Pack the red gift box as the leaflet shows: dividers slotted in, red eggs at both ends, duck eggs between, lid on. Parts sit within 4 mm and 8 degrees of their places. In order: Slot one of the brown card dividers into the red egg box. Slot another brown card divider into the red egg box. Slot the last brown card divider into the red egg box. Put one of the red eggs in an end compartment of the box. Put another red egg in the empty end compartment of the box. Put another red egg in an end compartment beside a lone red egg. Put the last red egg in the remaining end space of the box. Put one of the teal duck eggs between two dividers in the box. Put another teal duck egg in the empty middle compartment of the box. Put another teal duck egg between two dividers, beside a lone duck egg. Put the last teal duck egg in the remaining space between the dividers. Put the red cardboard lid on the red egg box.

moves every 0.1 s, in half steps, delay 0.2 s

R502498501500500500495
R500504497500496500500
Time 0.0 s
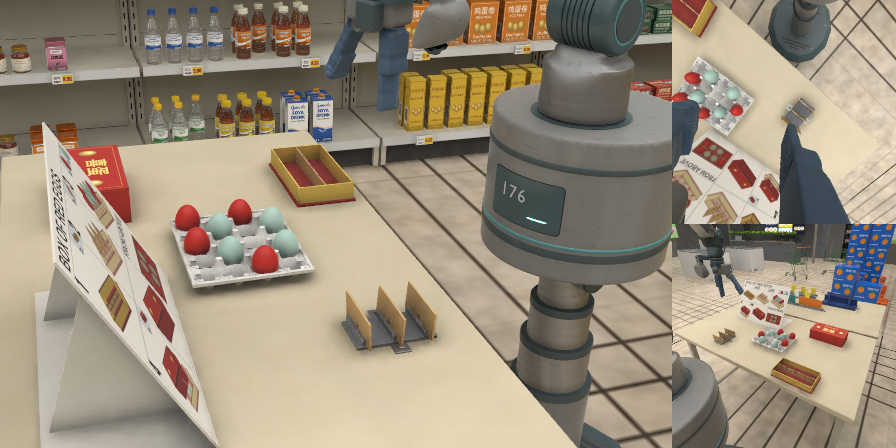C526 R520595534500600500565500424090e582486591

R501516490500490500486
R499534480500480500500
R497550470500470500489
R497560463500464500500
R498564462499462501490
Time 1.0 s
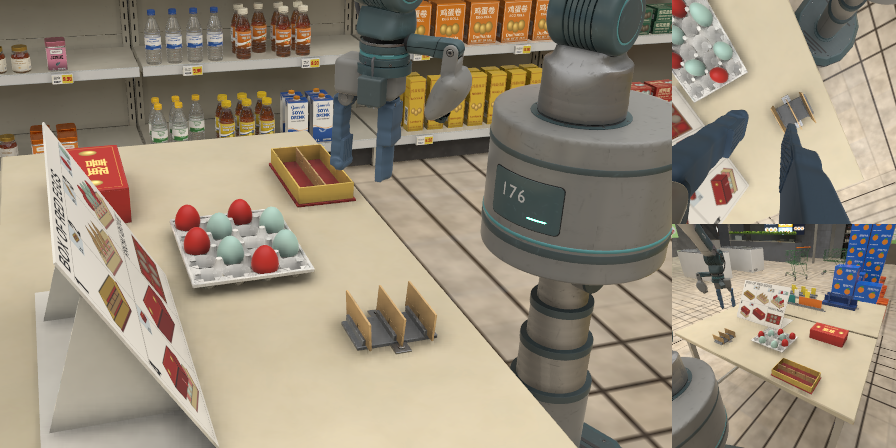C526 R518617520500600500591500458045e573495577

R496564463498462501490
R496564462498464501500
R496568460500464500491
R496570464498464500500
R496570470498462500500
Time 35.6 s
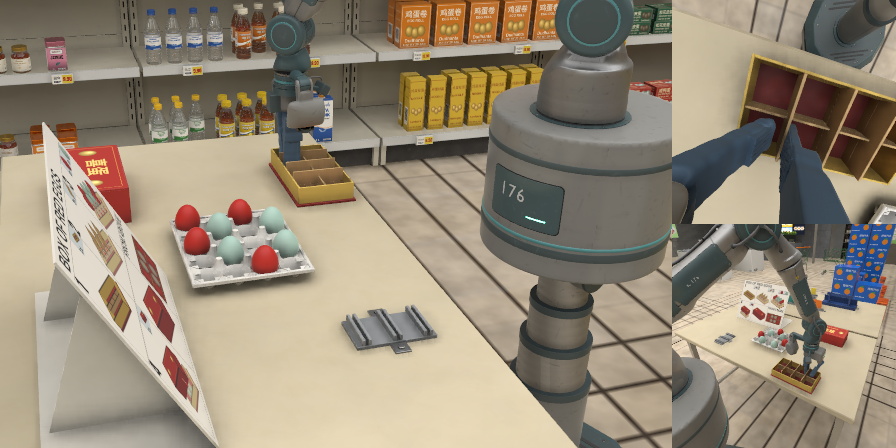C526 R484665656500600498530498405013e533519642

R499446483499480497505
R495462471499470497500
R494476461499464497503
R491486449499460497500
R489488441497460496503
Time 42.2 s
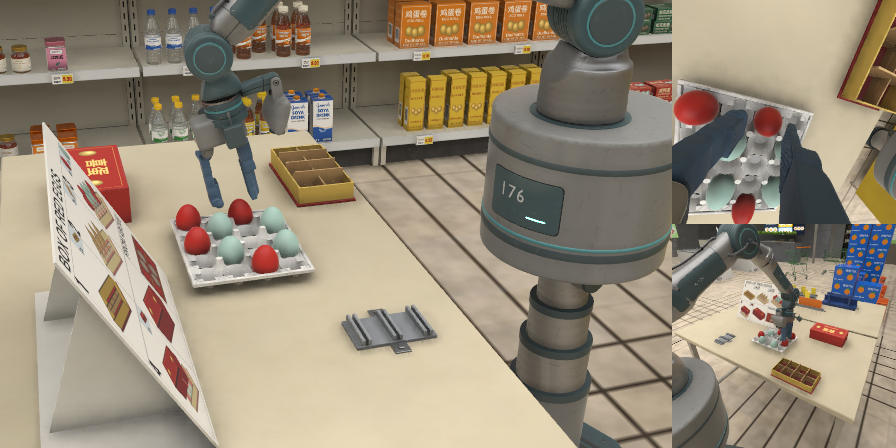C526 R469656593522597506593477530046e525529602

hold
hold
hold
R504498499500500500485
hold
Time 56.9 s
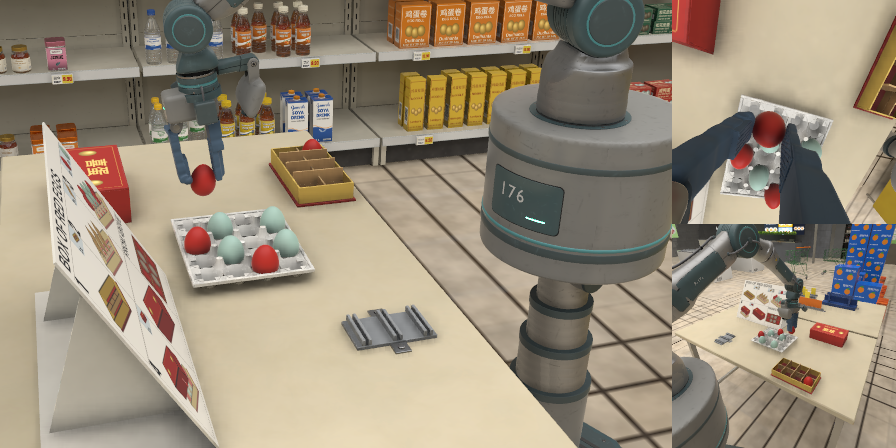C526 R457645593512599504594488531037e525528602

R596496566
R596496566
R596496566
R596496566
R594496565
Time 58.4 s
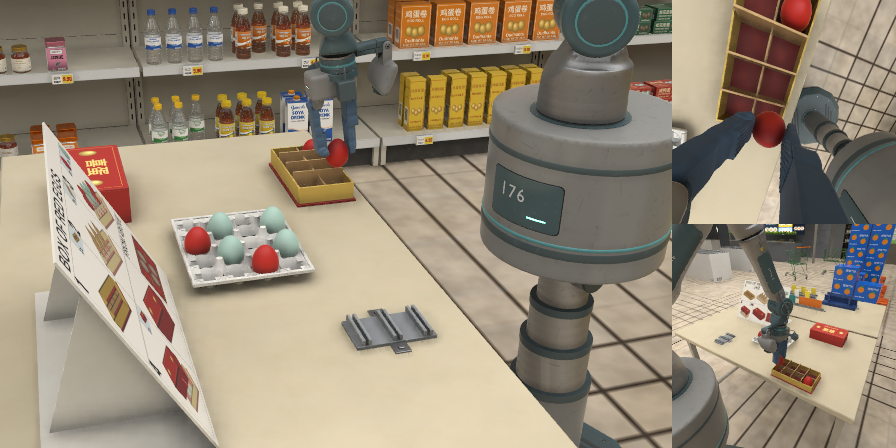C526 R510648631513599504594487531037e548500624

R499528497
R499542497
R501542498
R504534501
R504524501
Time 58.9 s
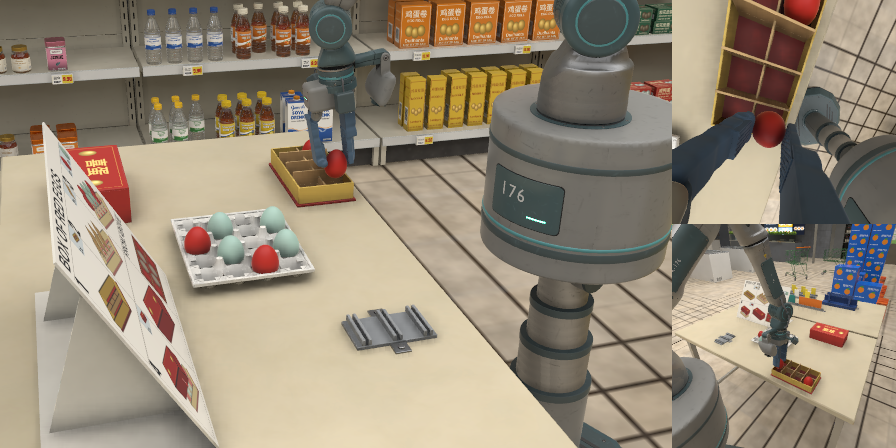C526 R510654631513599504594487531037e544504624

R504516501
R503512499500500500510
R503506499500500500504
hold
hold
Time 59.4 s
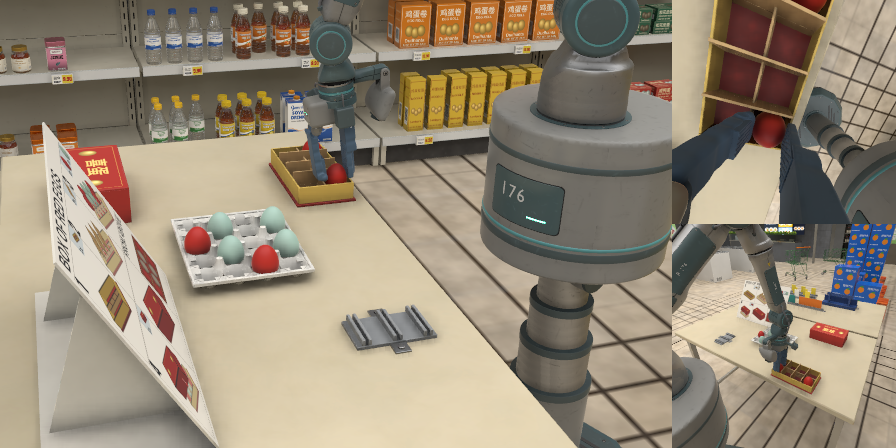C526 R510660631513599504594487531037e539508625

hold
hold
hold
hold
hold
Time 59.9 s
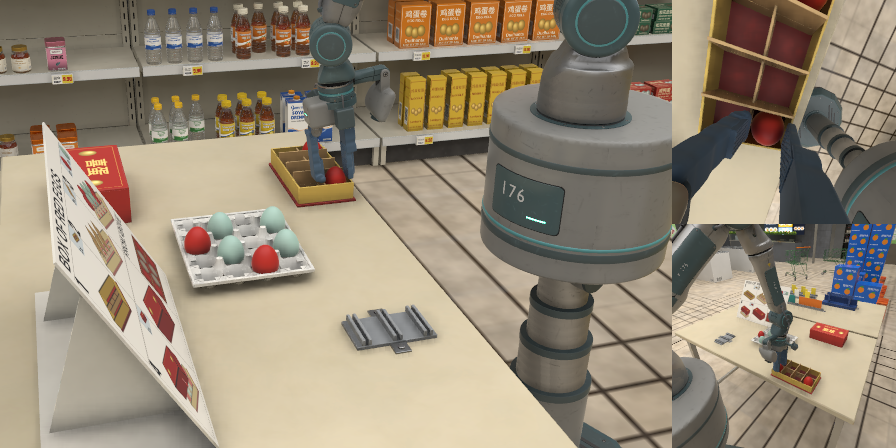C526 R510660631513599504594487531041e539509625

hold
hold
hold
hold
hold
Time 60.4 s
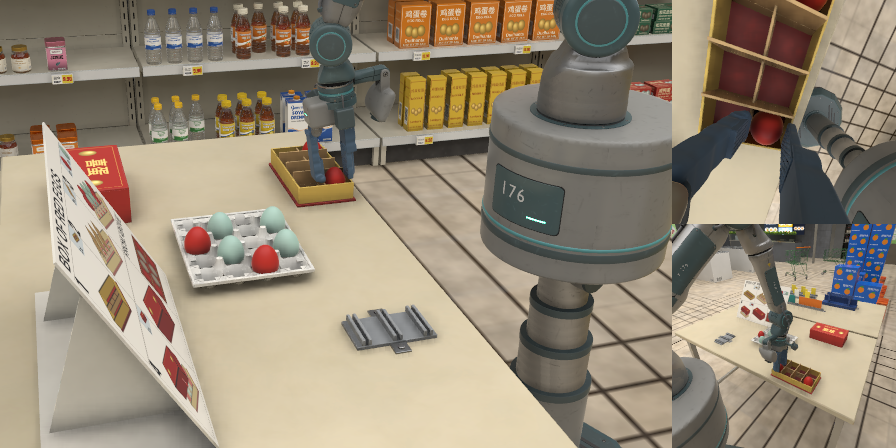C526 R510660631513599504594487531041e539509625

hold
hold
hold
hold
hold
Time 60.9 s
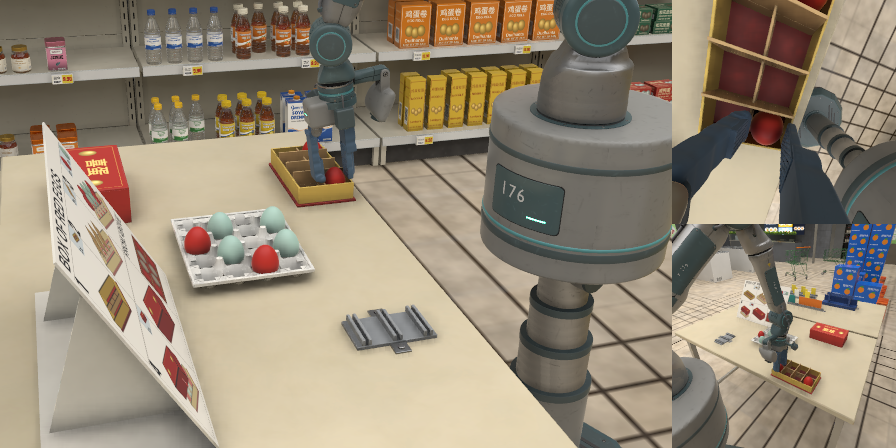C526 R510660631513599504594487531041e539509625

hold
hold
hold
R502478501
R499458497
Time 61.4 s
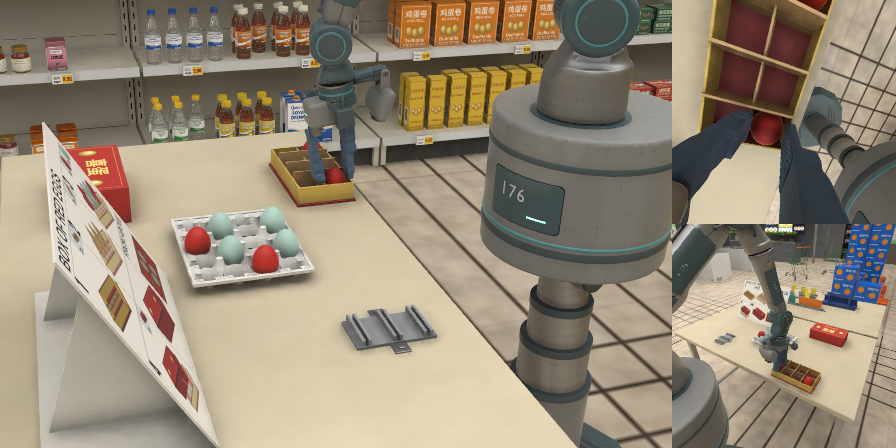C526 R510660631513599504594487531041e539509625

R487440481
R473440461
R453456440
R439478424
R433492416
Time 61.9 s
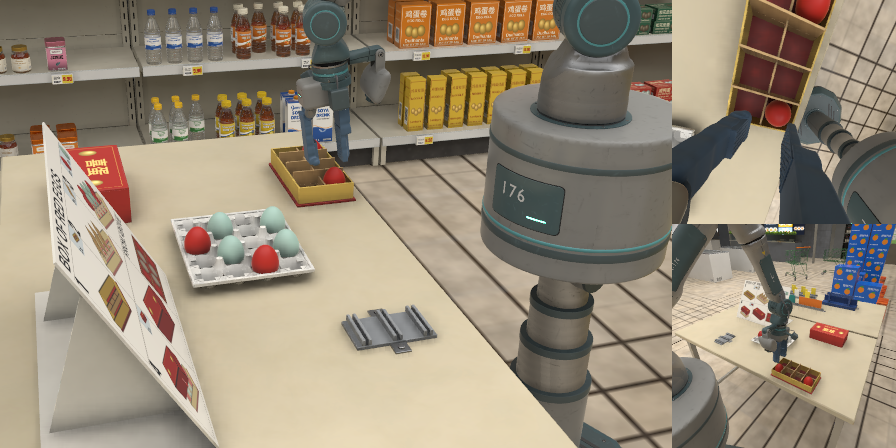C526 R506649626513599504594487531041e545503622

R433496416499500502503
R435498417
R433498416
R433498416
R433498416
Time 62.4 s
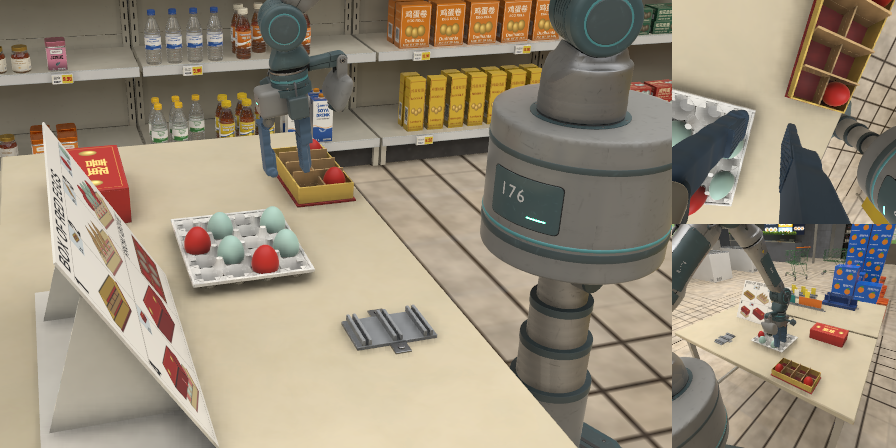C526 R488648605513599504594487531044e540508610

R433498416
R433496416
R433496416
R435498417
R437508419
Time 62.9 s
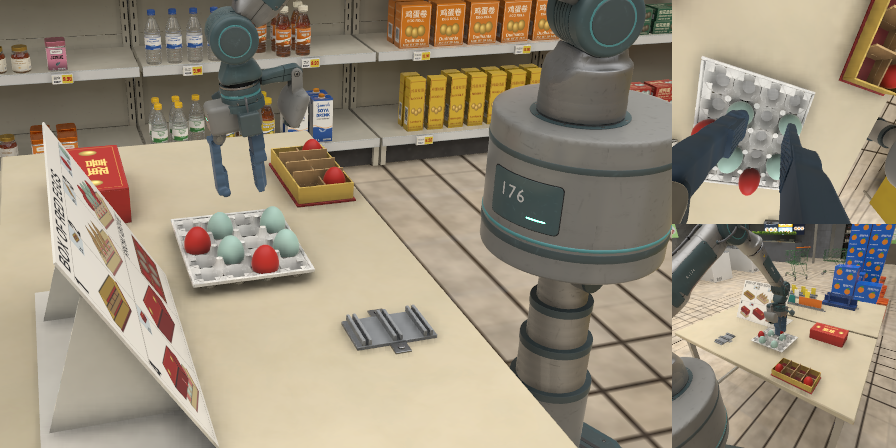C526 R471648583513599504594487531044e533519599

R443518426
R460528449
R479532474
R494522492
R501506498
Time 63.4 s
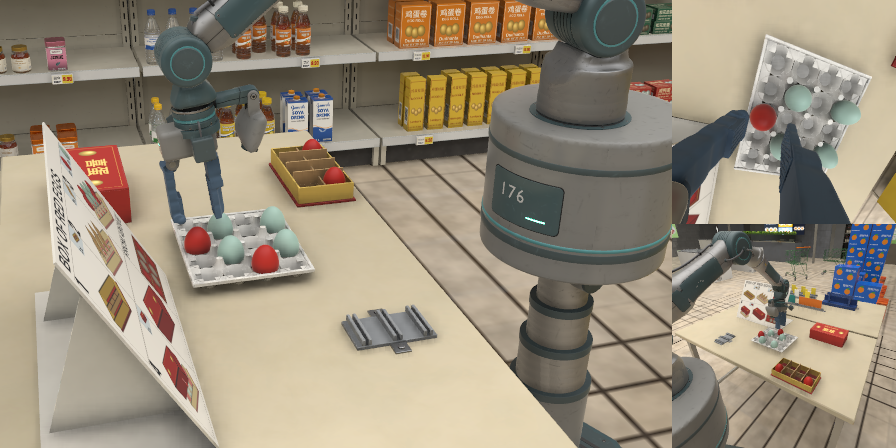C526 R456653566513599504594486531044e525535589

hold
R504496501500500500500
hold
hold
R502508501
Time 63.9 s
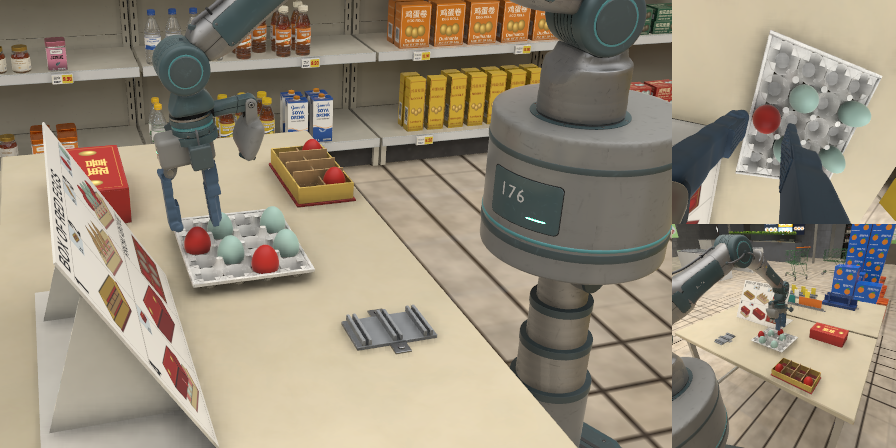C526 R456655566513599504594487531044e524538588

R500518500500502500500
R500524500
R500522500
R502520501
R500516500
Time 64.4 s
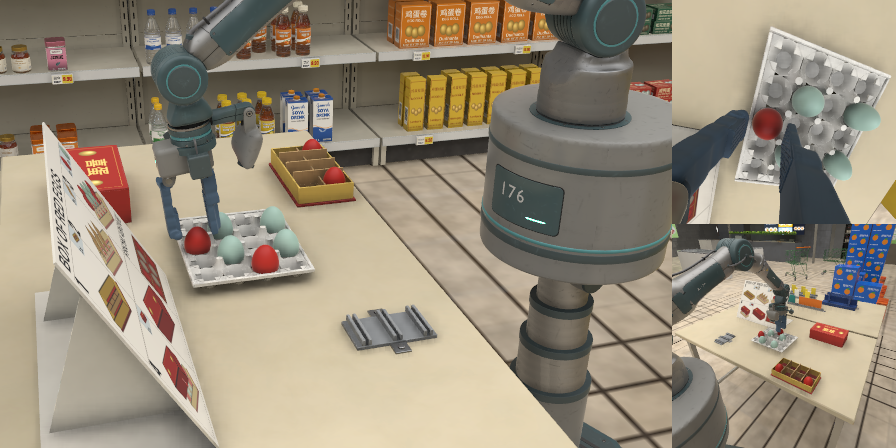C526 R455659566513599504594486530044e523541588

hold
hold
hold
R502498501499500502488
hold
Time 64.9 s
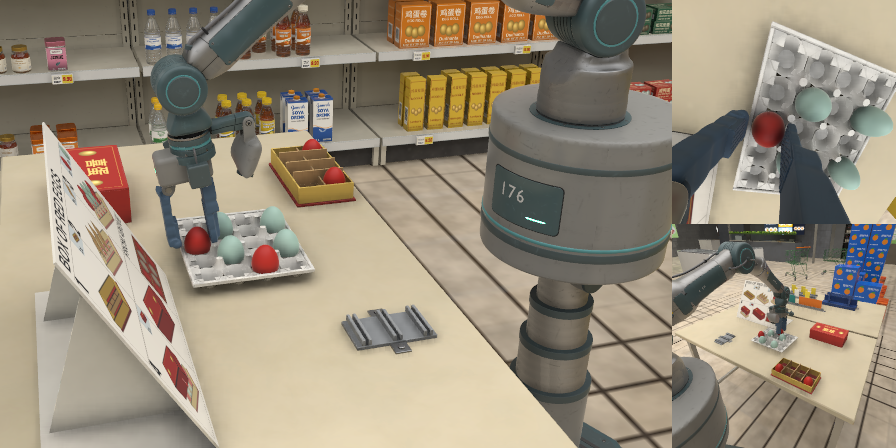C526 R455662566513599504594487530044e522544588

hold
hold
hold
hold
R504498499500500500493
R504498499500500500504
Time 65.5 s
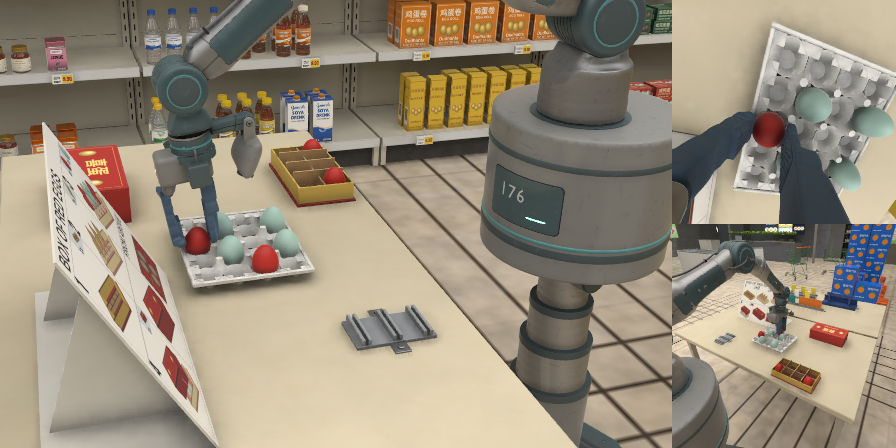C526 R455662566512599504595487530037e522543588

hold
hold
hold
hold
R504474499
R505450504
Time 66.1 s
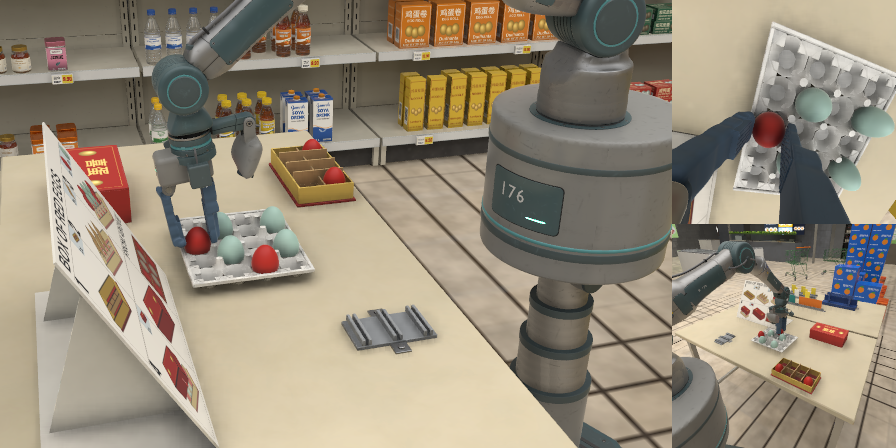C526 R455662566512599504595487530037e522543588

R508422520
R516414541
R513438538
R508474520
hold
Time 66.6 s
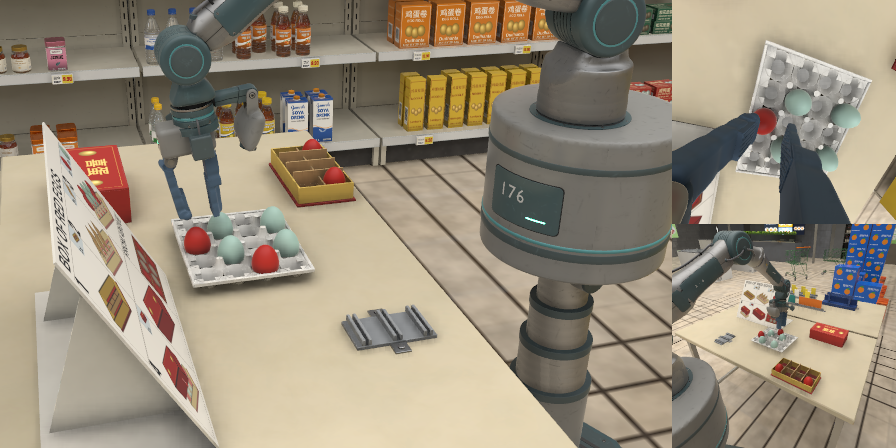C526 R456649569512599504595488530031e526533591

hold
hold
R503498499500500500513
R499510483
R497522470500500500515
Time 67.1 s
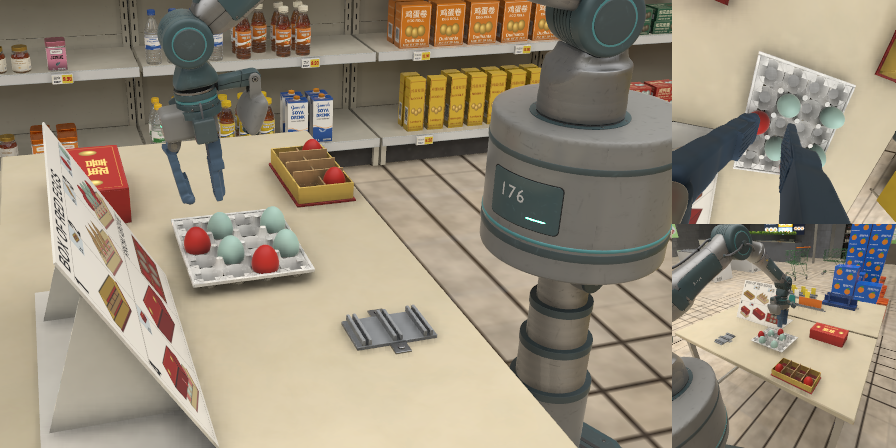C526 R457646572512599504595487530031e527531592

R497534470
R498536480
R501524492
R503508497
hold
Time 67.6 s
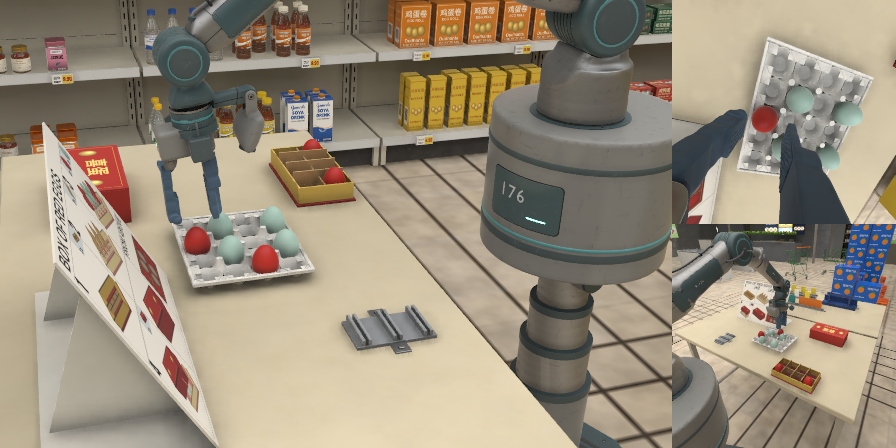C526 R456653567513599504594487530046e524537589

hold
R501508498
R499520497
R499526497
R499520497
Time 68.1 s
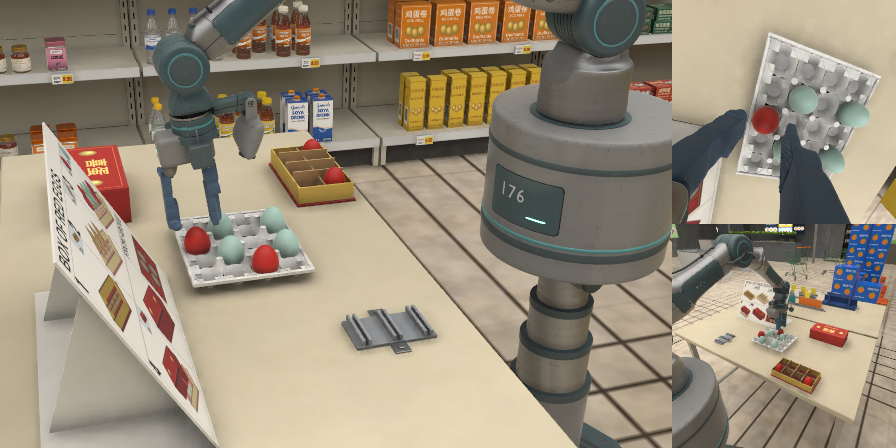C526 R456655566512599504595487530046e524538589

R501518498
R502516501
R502510501
hold
hold
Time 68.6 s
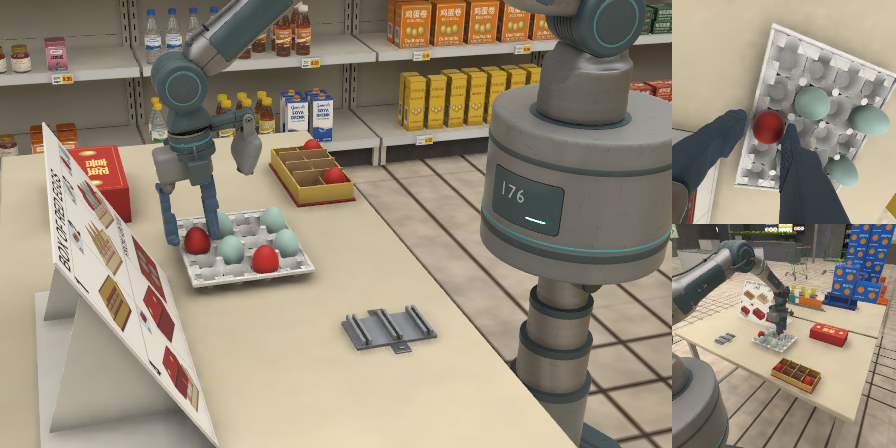C526 R455661566513599504594487530046e522543588

R503496499502500501485
hold
hold
hold
hold
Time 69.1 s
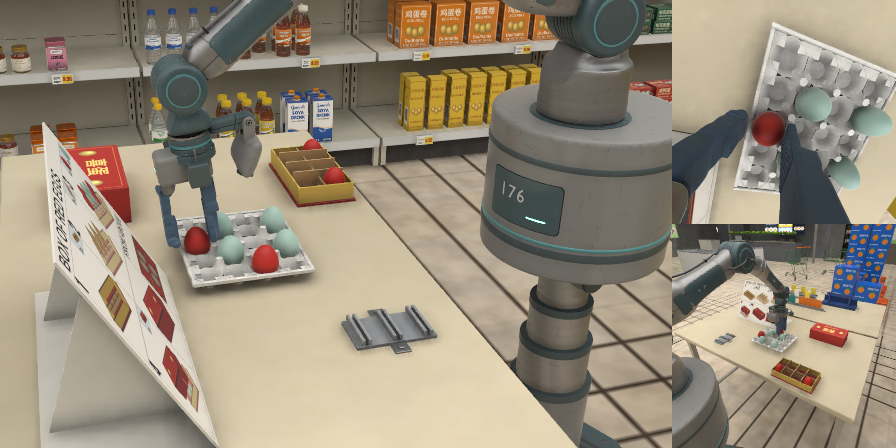C526 R455661566512599504594487530039e522543588

hold
R504498501500500500495
hold
hold
R504478501
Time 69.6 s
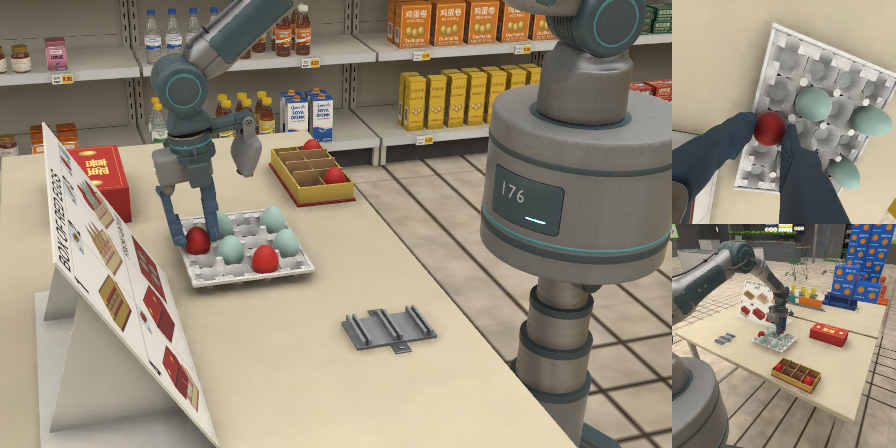C526 R455661566512599504595487530036e522543588

R505452504
R508424520
R515418537
R513444532
hold
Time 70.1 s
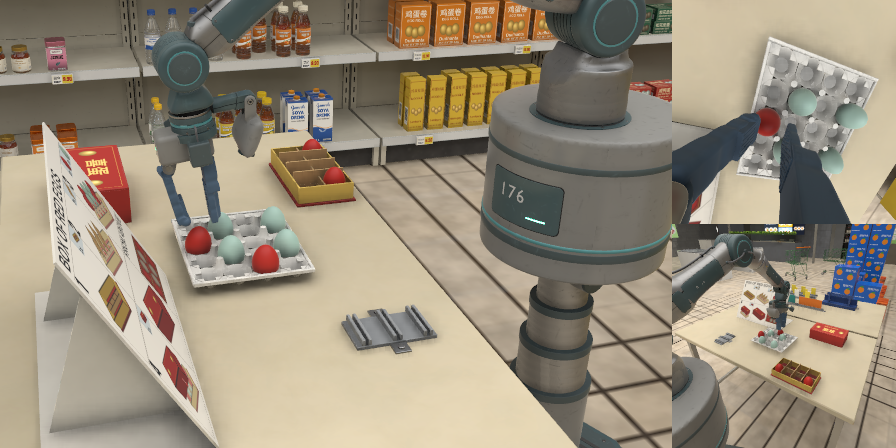C526 R455651568512599504595487530031e524537589

R503498499
R501498498500500500500
hold
hold
R501510485500500500513
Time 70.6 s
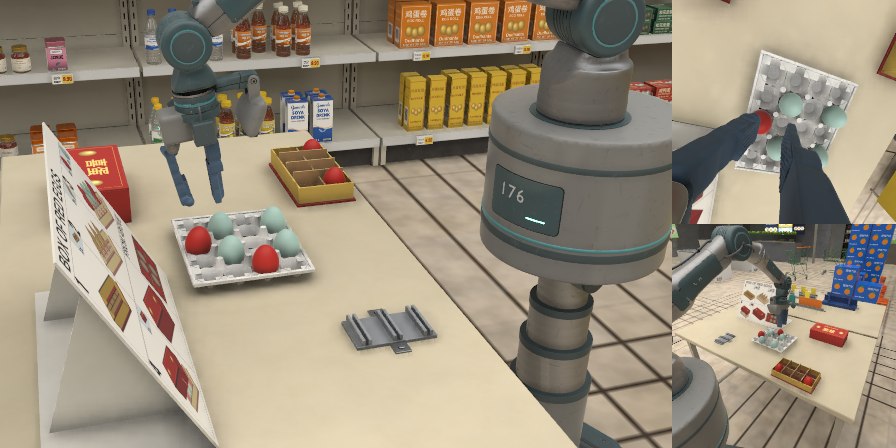C526 R456647571512599504595487530031e526532592

R499524472500500500515
R499536472
R499534483
R502522494
R503506497
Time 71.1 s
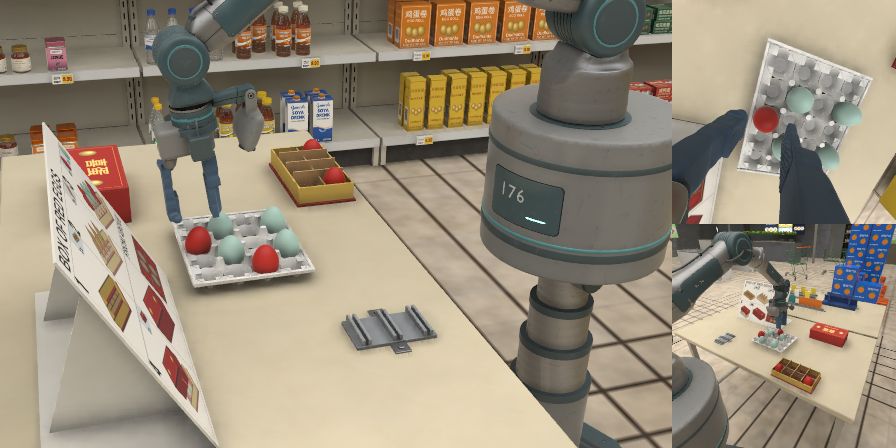C526 R456652567513599504594487530046e525536589

hold
hold
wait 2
R502510501
R504522501
R504528499
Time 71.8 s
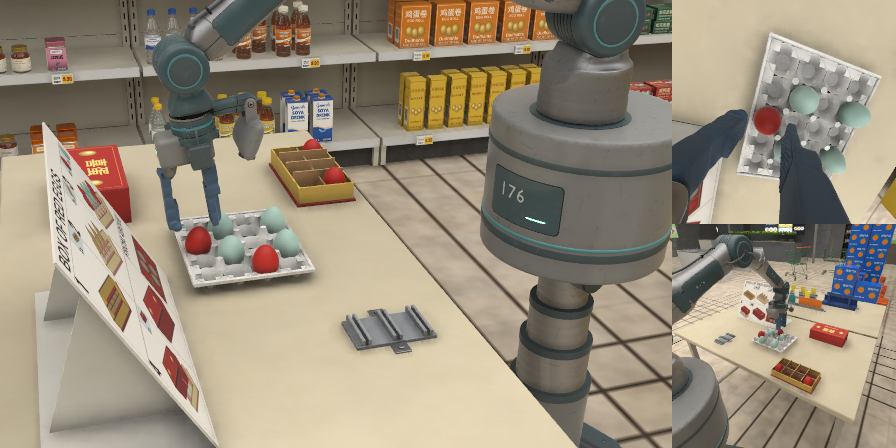C526 R456655566512599504595487530046e524538589

R503522499
R501520498
R500518500
hold
hold
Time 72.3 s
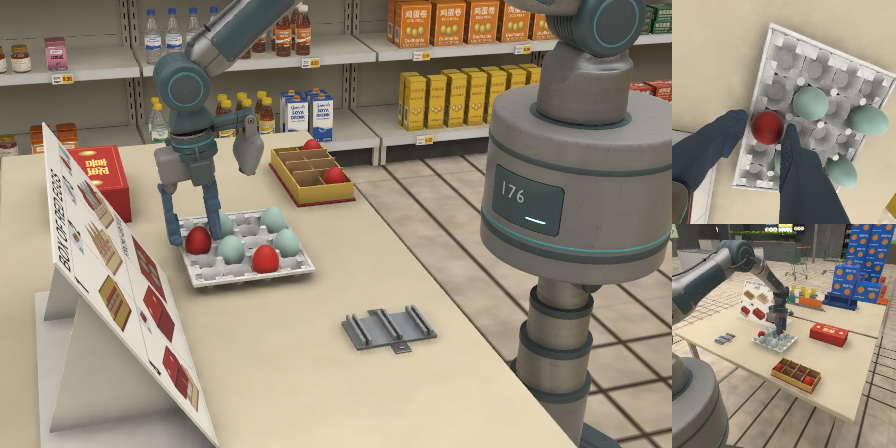C526 R455661566513599504595487530046e522542588

R503498499500500500488
hold
hold
hold
hold
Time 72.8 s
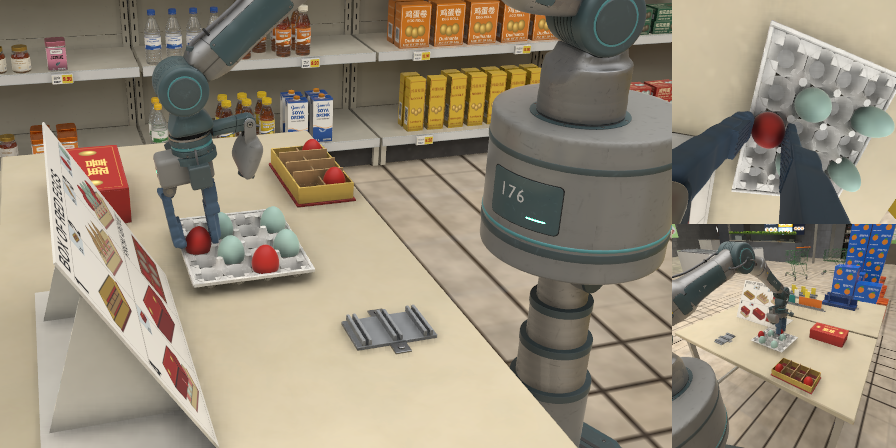C526 R455662566513599504595487530038e522544588

R504498501500500500495
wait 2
R504496501
R503494499
R503490499
R503490499
R502492501
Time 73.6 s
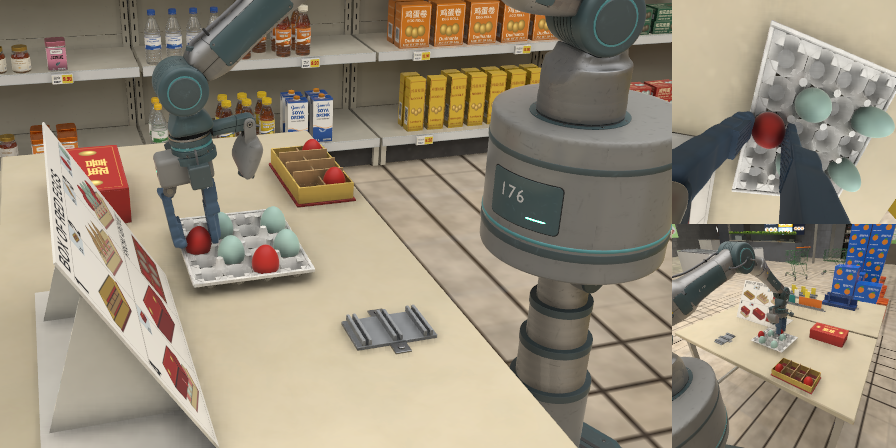C526 R455662566513599504595487530038e522543588

hold
hold
hold
R504474499
R505450504
R510422520
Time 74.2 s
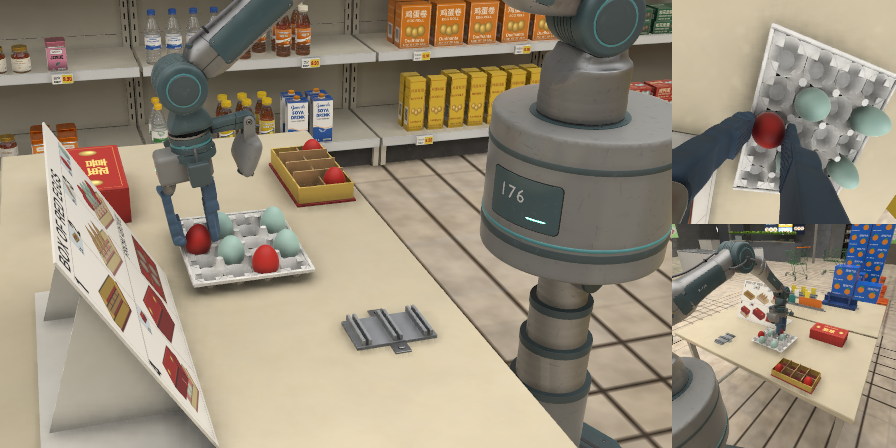C526 R455661566513599504594486530038e522543588

R517416545
R524430573
R531456597501500498500
R537478607
R538488609
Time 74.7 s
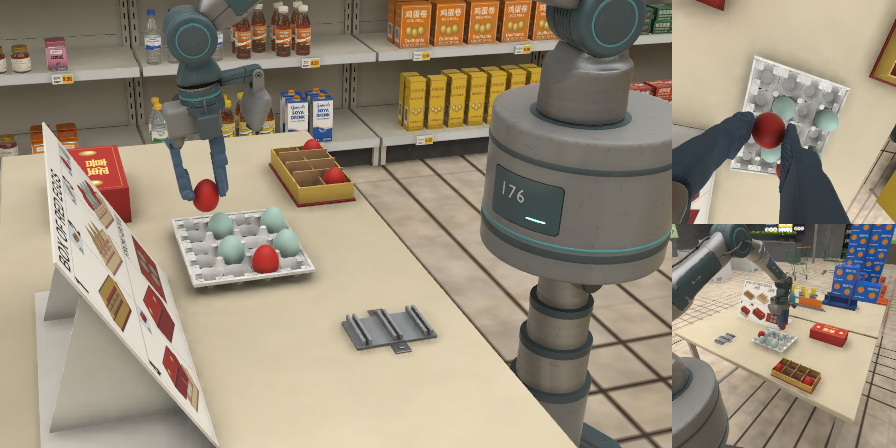C526 R459645577512599504595487530038e527529594

R538496609501500498500
R535496610503500497500
R537496611
R538496609
R538498609501498498500
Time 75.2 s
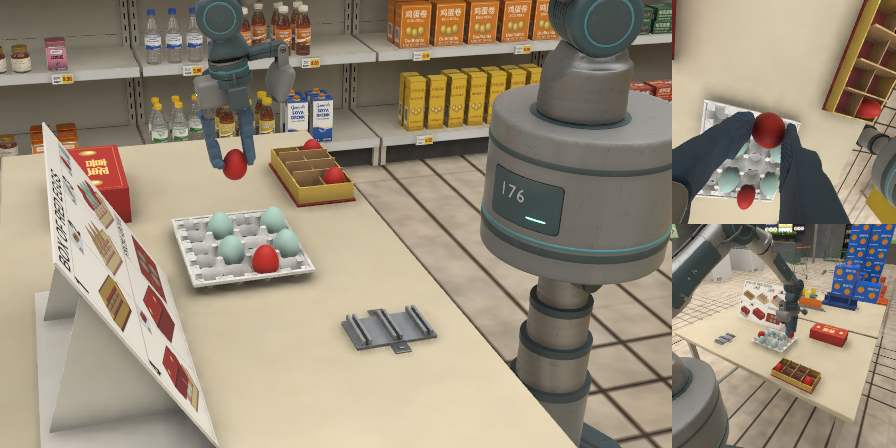C526 R467643605514599504594485530038e531518608

R535498611
R537496611
R537496610503500499500
R537496608
R537498610503500497500
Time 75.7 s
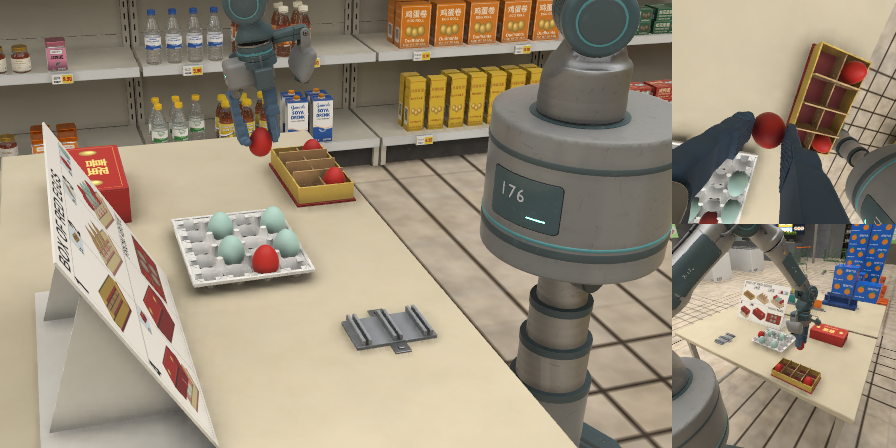C526 R476643633515599504594485531038e535513623

R537502610
R533508602
R526518574
R517524544503500499500
R509518518
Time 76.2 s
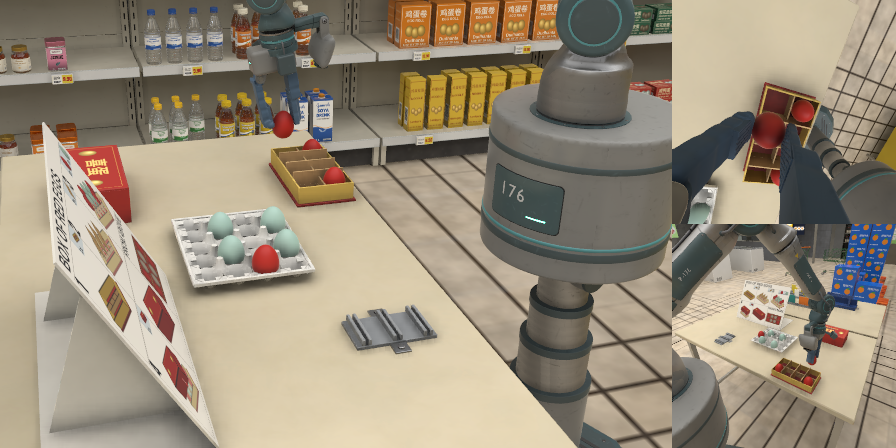C526 R485645660517599505594483530038e538512637

hold
hold
hold
R501518498499500502500
R500538500
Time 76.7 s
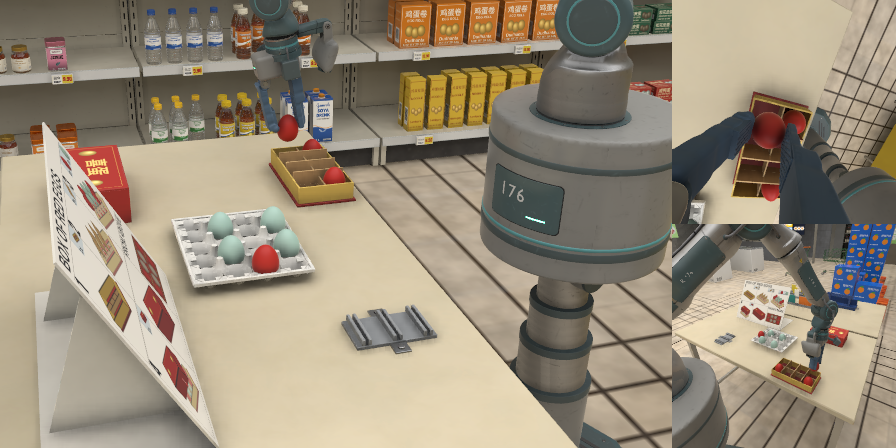C526 R486648664517598506594482530038e537514641

R500546500
R500538500
R503528499
R504520499499500502510
R503508499499500502504
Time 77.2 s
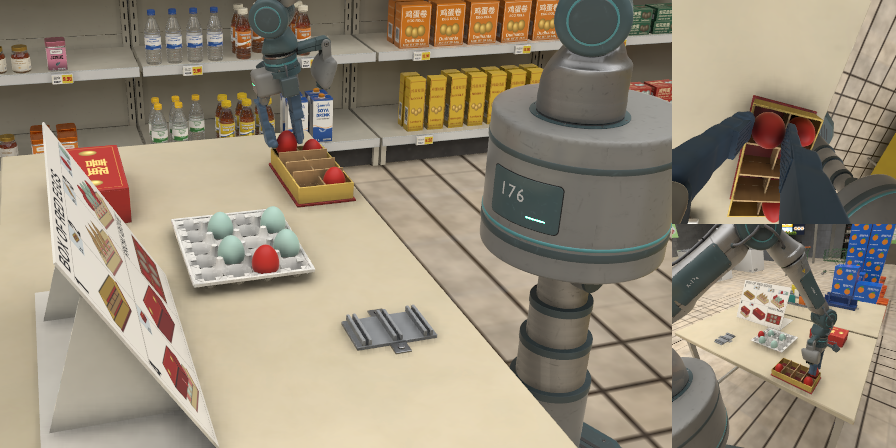C526 R486657664517598506594482530038e533519642

hold
hold
hold
hold
hold
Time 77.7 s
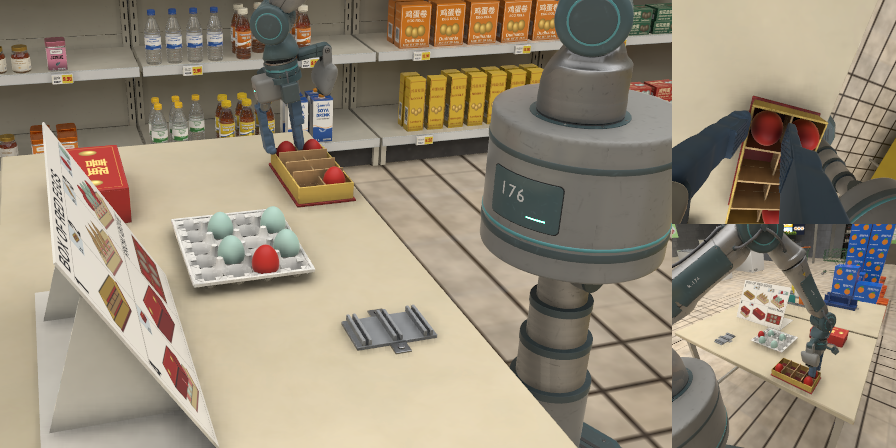C526 R486659664516599505594483530042e532521642

hold
hold
hold
hold
hold
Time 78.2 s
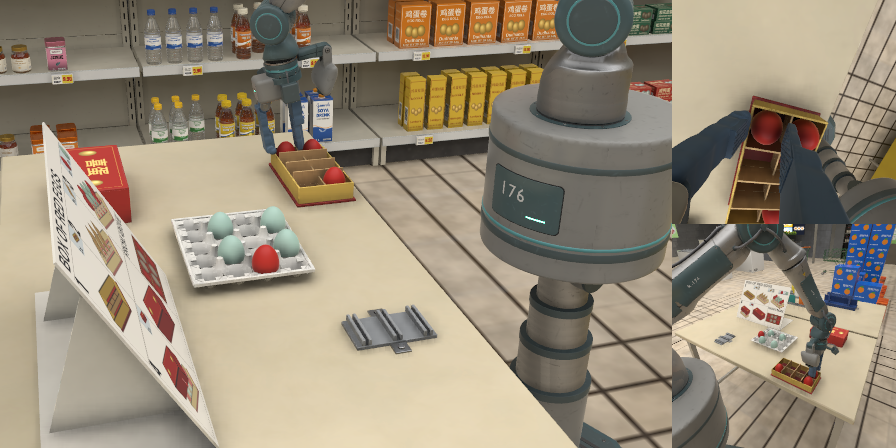C526 R486659664516599505594483530042e532521642

hold
hold
hold
hold
hold
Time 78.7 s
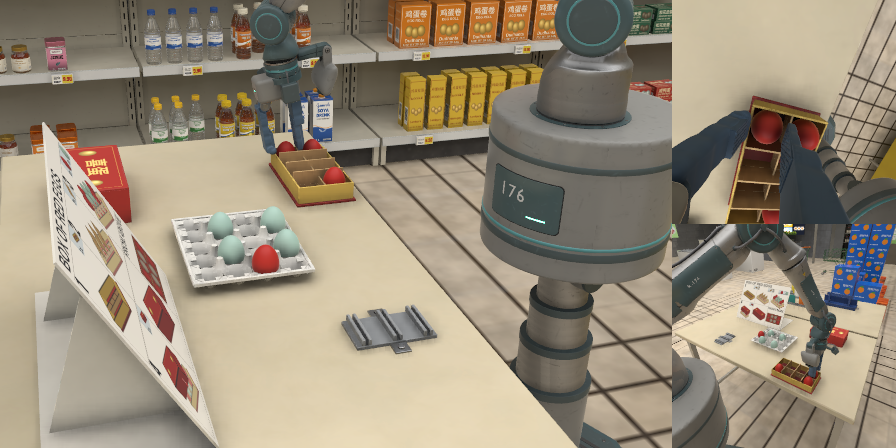C526 R486659664516599505594483530042e532521642

hold
hold
R504476501
R503454497
R503438473
R502442444
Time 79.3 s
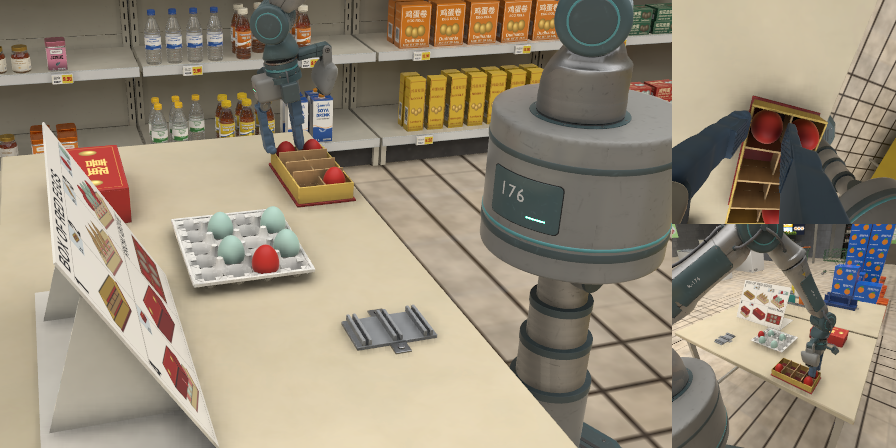C526 R486658664516599505594483530042e533520642

R502458414
R502478395
R502492387
R501496386497500501500
R503498387
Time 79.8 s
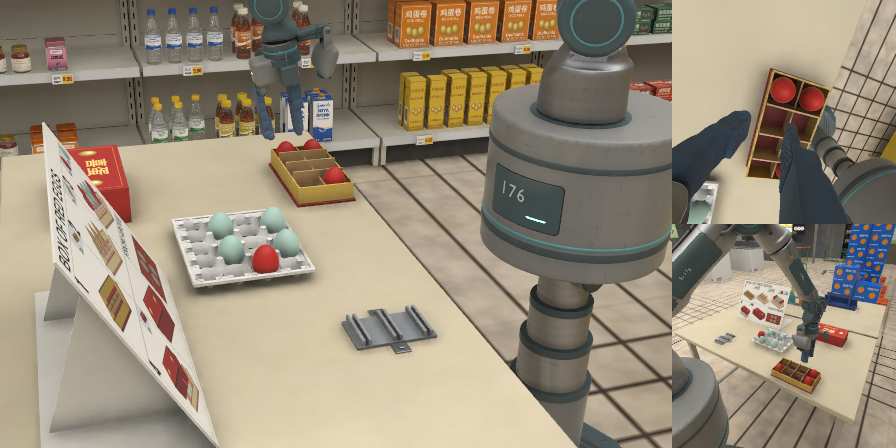C526 R486647648516599506594483530042e537512632

R502498387499500502503
R501498386499500502500
R501496386
R502498387497500501500
R502498387
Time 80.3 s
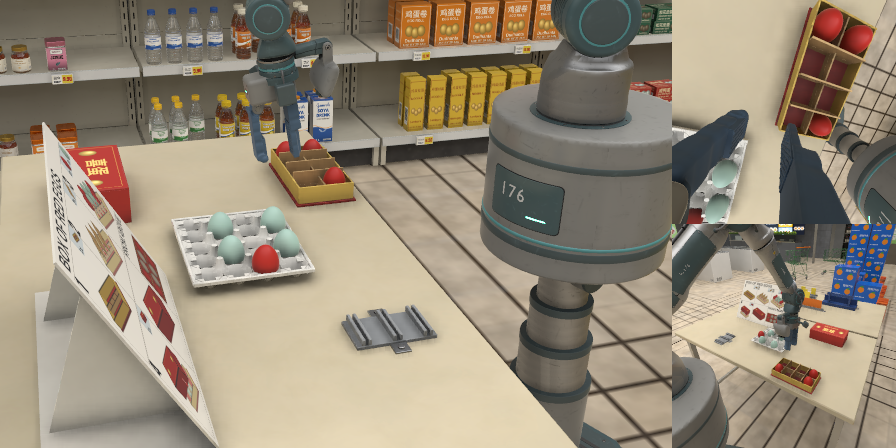C526 R485647619515599506594484530045e537510616

R501498386497502501500
R501496386
R502498387497500501500
R502498387
R502498387497500503500
